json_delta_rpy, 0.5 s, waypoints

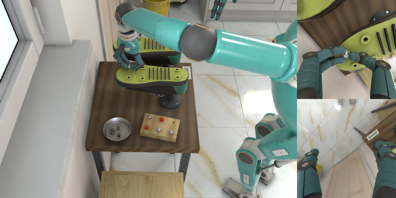R 420 -16 260, 0 0 -100, 0 100 0, 126, tips 0 -75 146, 12 74 147, -12 74 147. L 547 416 163, 0 0 -100, -99 -12 0, 5, tips 0 12 130, 12 -9 131, -12 -10 131. Base. Camera -38 994 971, 41 -48 -77, -76 -65 1

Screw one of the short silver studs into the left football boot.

{"right": {"position": {"x": 0.0, "y": -0.1, "z": 0.0}}, "left": {"rotation": {"roll": 0.0, "pitch": -0.1, "yaw": 1.2}, "grip": 0.10, "thumb": {"thumb_x": 0.0, "thumb_y": 4.6, "thumb_z": 0.0}, "index": {"index_x": 0.0, "index_y": -4.2, "index_z": 0.1}, "middle": {"middle_x": 0.0, "middle_y": -4.3, "middle_z": 0.1}}, "base": {"forward": -0.1, "left": -0.1, "turn_left": 0.0}}
